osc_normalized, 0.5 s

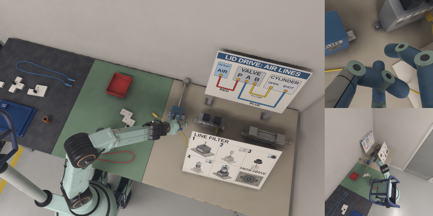R 446 -399 119, 53 -47 -70, -74 -66 -11, 26, tips 0 28 103, 15 9 147, -15 8 147. Base. Camera -8 -423 1408, 37 11 -92, 27 -96 0

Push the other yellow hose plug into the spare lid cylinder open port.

[-0.035, 0.445, -0.074, 0.579, 0.137, 0.380, 0.64, 0.000, 0.000, 0.000, 0.000, 0.000, 0.000, 0.000, 0.000, 0.000, 0.000, 0.000, 0.000]
